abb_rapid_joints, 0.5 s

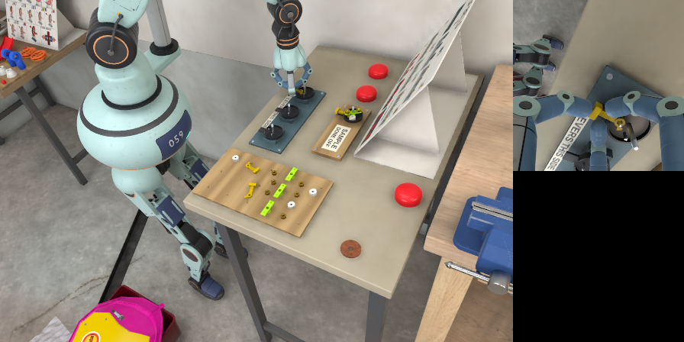R joints -37 30 119 -9 25 49, 317 260 17, -1 0 -100, 100 -5 -1, 17, tips 0 -16 132, 14 8 132, -15 9 132. Torso joints 287. Base. Camera 820 -603 744, -44 54 -72, 86 49 -16
MoveAbsJ [-37.3,30.2,119.4,-9.2,25.3,48.6], vmax, fine, tool0;
g_MoveTo 17.2;
Set_thumb [0.0,-16.2,131.8];
Set_index [14.3,8.3,132.0];
Set_middle [-14.8,8.6,132.1];
Set_torso [286.8];
Set_base [0.0,0.0,0.0];

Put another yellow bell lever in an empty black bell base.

MoveAbsJ [-37.4,28.5,119.5,-8.7,27.0,48.1], vmax, fine, tool0;
g_MoveTo 17.9;
Set_thumb [0.0,-17.3,132.8];
Set_index [14.8,8.4,132.0];
Set_middle [-14.4,8.3,132.0];
